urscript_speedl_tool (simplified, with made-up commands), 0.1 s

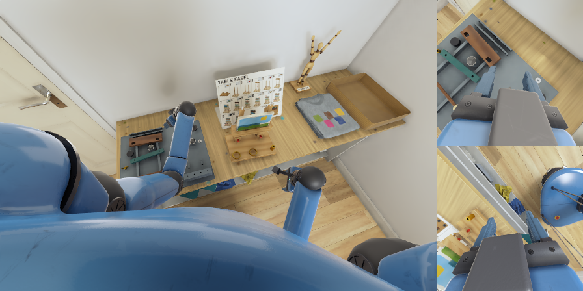R 309 704 205, 8 97 24, -22 25 -94, 66. L -263 705 534, -56 78 28, 61 16 78, 61. Base. Camera 1593, 0 88 48, 100 0 0

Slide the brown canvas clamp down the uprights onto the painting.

right: speedl(in_tool([0.000, 0.000, 0.000, 0.00, 0.00, 0.00]), a=5)
right: rq_move(75)
left: speedl(in_tool([0.048, -0.108, 0.146, 0.33, 0.03, -0.65]), a=5)
left: rq_move(89)
set_base([0.000, 0.000, 0.00])
